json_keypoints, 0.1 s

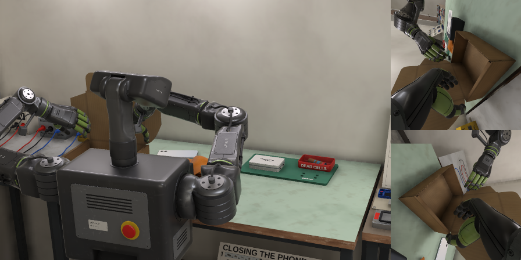R 519 220 926, 55 1 -84, -2 100 0, 53, tips 15 13 124, 21 80 125, 4 81 125, -13 81 122, -28 83 109. L 515 448 926, 70 1 -72, -2 100 0, 53, tips 15 -13 124, 21 -81 125, 4 -80 125, -13 -81 122, -28 -83 109. Base. Camera -1187 -653 1607, 88 34 -33, 35 -94 -3
{"right": {"points": [453.5, 218.8, 1026.1, 519.6, 183.2, 925.7, 518.4, 255.8, 925.4], "thumb": [15.2, 12.9, 124.2], "index": [20.8, 80.3, 125.4], "middle": [4.3, 80.5, 125.4], "ring": [-12.6, 81.2, 121.6], "little": [-27.8, 83.0, 108.9]}, "left": {"points": [431.3, 446.0, 1011.7, 514.1, 484.2, 925.6, 515.9, 411.2, 925.8], "thumb": [14.9, -12.7, 124.1], "index": [20.9, -80.7, 125.4], "middle": [3.9, -80.5, 125.1], "ring": [-12.6, -81.4, 121.6], "little": [-27.7, -83.0, 109.1]}, "base": [0.0, 0.0, 0.000]}

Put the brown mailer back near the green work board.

{"right": {"points": [453.3, 219.2, 1019.9, 519.3, 186.9, 919.5, 518.2, 252.8, 919.2], "thumb": [15.2, 17.9, 124.2], "index": [20.8, 75.3, 125.4], "middle": [4.3, 75.5, 125.4], "ring": [-12.6, 76.2, 121.6], "little": [-27.8, 77.0, 108.9]}, "left": {"points": [431.9, 446.1, 1005.1, 514.9, 480.5, 919.1, 516.4, 415.0, 919.3], "thumb": [14.9, -18.7, 124.1], "index": [20.9, -75.7, 125.4], "middle": [3.9, -75.5, 125.1], "ring": [-12.6, -76.4, 121.7], "little": [-27.7, -78.0, 109.1]}, "base": [0.1, 0.1, 0.000]}
